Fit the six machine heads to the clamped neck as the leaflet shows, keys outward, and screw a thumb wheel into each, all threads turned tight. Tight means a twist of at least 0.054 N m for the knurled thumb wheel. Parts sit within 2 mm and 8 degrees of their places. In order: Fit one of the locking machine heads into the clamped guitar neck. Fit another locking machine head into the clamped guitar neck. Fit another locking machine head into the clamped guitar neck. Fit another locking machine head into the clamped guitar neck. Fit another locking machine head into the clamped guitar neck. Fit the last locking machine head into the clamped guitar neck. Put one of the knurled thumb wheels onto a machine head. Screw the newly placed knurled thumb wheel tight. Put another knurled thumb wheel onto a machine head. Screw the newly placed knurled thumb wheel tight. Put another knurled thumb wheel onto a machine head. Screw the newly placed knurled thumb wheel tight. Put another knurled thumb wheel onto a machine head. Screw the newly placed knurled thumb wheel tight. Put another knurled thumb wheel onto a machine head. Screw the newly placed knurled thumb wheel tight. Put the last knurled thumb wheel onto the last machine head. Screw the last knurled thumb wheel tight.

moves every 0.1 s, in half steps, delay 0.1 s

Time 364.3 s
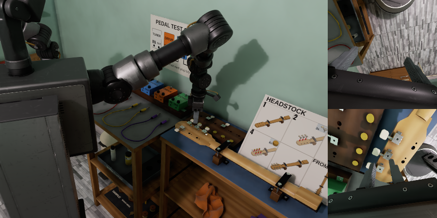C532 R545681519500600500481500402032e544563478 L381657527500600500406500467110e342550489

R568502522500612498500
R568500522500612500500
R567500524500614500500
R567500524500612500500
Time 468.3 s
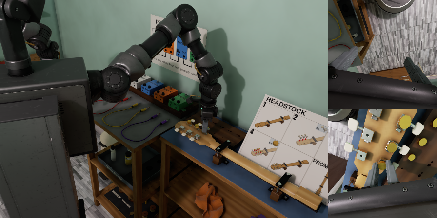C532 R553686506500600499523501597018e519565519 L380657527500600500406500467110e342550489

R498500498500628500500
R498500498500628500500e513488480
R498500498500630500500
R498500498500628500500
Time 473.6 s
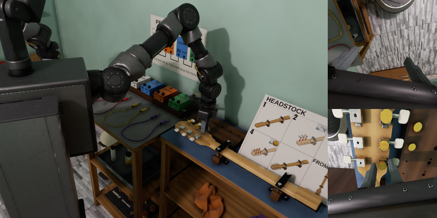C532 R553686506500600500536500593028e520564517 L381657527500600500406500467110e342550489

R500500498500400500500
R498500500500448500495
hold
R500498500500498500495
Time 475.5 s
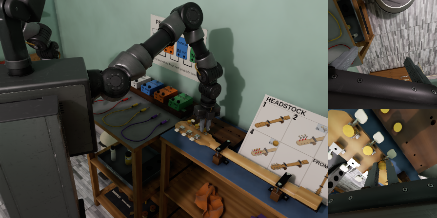C532 R553686506500600500598500521018e523561513 L381657527500600500406500467110e342550489

R500500498500628500500
R500500498500628498500e513492478
R498500500500630498500
R498500500500630500500e513492478
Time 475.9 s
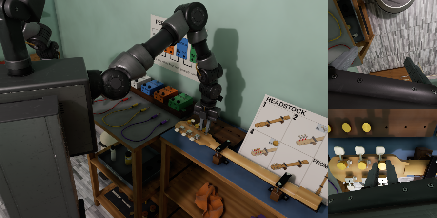C532 R553686506500600500578500437018e526559508 L381657527500600500406500467110e342550489

R498500500500628500500
R500500498500628500500
R500500498500628500500e514496476
R500500500500628500500
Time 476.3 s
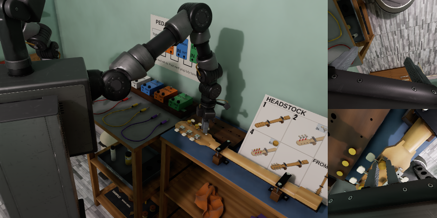C532 R553686506500600500499500400018e529558502 L381657527500600500406500467110e342550489

R500500500500628500500
R498500500500628500500e516496476
R498500498500628500500
R498500498500628500500
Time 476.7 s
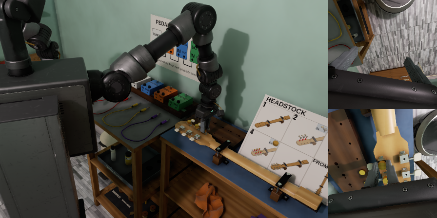C532 R553686506500600500422500438018e532557497 L381657527500600500406500467110e342550489

R500500500500630500500e513500478
R500498500500630500500
R500498500500620500500
R498500500500580500500
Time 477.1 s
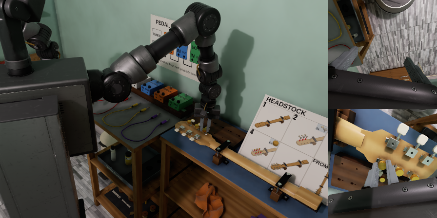C532 R553686506501600500402501522018e535557493 L381657527500600500406500467110e342550489

R498500498
R498500498500506502500
hold
hold
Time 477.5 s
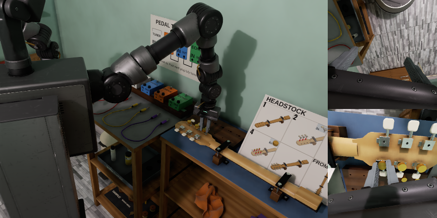C532 R553687506500600500411500545018e536557490 L381657527500600500406500467110e342550489

hold
R500498500500500500510
hold
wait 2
R500500500500472500500
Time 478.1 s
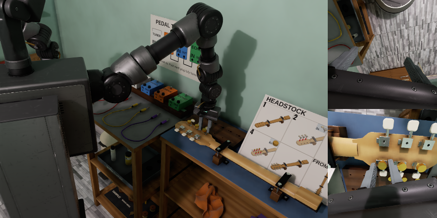C532 R553686506500600500411500545028e536557490 L381657527500600500406500467110e342550489

R500500500500426500500e487498520
R498500500500388500500
R498500500500374500500
R500498500500370500500e484498526
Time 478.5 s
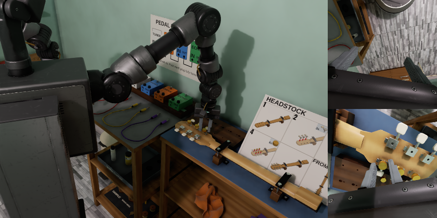C532 R553687506500600500400500504028e534557493 L381657527500600500406500467110e342550489

R500498500500372500500
R500498500500372500500
R498500500500370500500e484502526
R500500500500372500500
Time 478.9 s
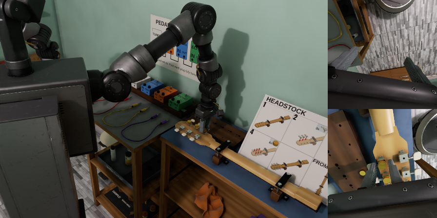C532 R553686506500600499435500424028e531557498 L381657527500600500406500467110e342550489

R500500500500372500500e484504528
R500498500500372502500
R500498498500370502500e484506528
R500500498500372500500
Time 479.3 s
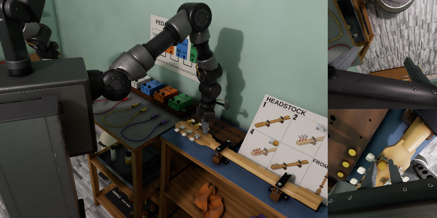C532 R553686506500600499519499402028e528558503 L381657527500600500406500467110e342550489

R500500500502370500500
R498500500500370500500e484508526
R500498500500370500500
R498498500500372502500e482512528
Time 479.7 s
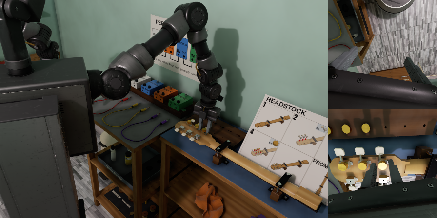C532 R553686506500600500589500454028e525559508 L381657527500600500406500467110e342550489

R500498500500374502500
R500500498500372500500
R500500498500372500500e486514524
R498500498500374502500
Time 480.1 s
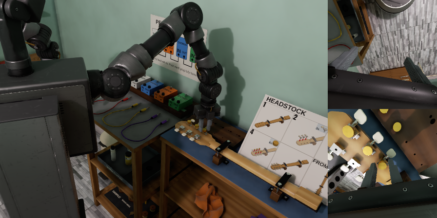C532 R553686506500600500591500541028e522561513 L381657527500600500406500467110e342550489

R500498500500372502500e484516526
R500498500500372500495
R500500500500372500500
R498500500500396500500e489516517
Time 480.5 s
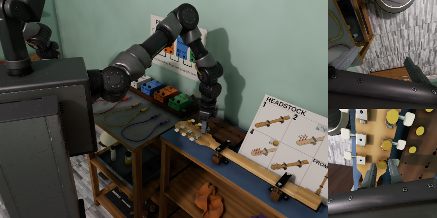C532 R553686506500600499527501596028e519565518 L381657527500600500406500467110e342550489

R500500500500446502495
R500498500500484502495
R500500500500498500495
hold
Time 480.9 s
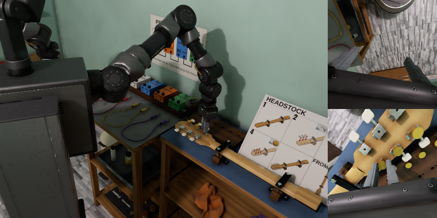C532 R553686506500600499480501598019e518566521 L381657527500600500406500467110e342550489

hold
R498500500500502500495
hold
hold
